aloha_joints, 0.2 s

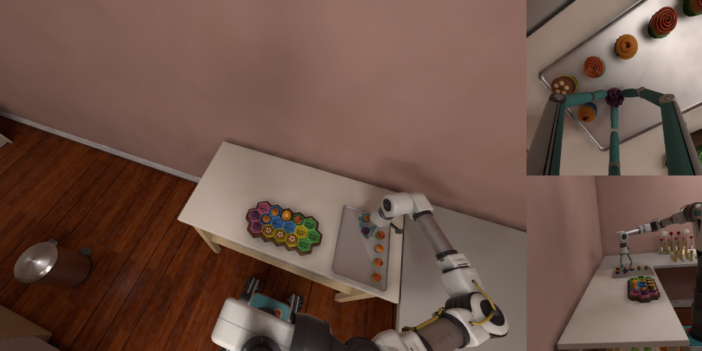R joints 67 56 -75 85 -103 84 88, 547 -315 32, -1 -1 -100, -50 87 0, 31, tips 0 -22 199, 20 12 199, -18 11 200. Torso joints 376. Base. Camera 62 14 1087, 48 19 -85, 35 -94 -1
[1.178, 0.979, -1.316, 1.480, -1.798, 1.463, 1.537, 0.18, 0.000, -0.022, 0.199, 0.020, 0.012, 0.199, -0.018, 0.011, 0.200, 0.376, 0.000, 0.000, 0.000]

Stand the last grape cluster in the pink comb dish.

[1.193, 0.974, -1.311, 1.500, -1.795, 1.486, 1.560, 0.09, 0.000, -0.019, 0.198, 0.016, 0.009, 0.198, -0.013, 0.008, 0.198, 0.376, 0.000, 0.000, 0.000]
